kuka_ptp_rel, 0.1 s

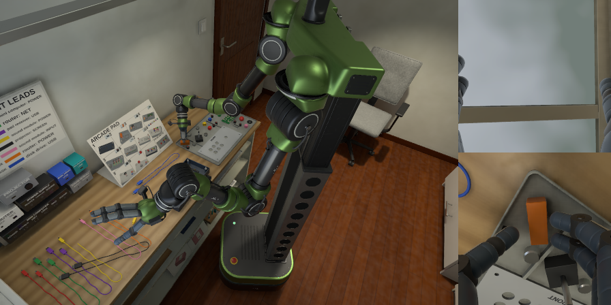R joints 26 19 61 33 -102 56, 506 -362 57, 0 0 -100, 15 -99 0, 30, tips 0 -24 145, 12 23 147, -12 23 147. L joints 29 8 133 0 -98 0, 565 486 505, 87 48 -13, -11 -6 -99, 126, tips 0 75 145, 12 -74 147, -12 -74 147. Torso joints 765. Base. Camera 284 832 1184, -3 -70 -72, -100 -2 7

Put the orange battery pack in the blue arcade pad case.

R: PTP_REL {A1 -0.02, A2 0.08, A3 -0.15, A4 -0.01, A5 0.06, A6 -0.01}
R: GRIP(30.2)
L: PTP_REL {A1 -0.04, A2 0.04, A3 -0.09, A4 -0.03, A5 0.03, A6 0.02}
SET_base({forward 0.8, left -1.1, turn_left 2.11})
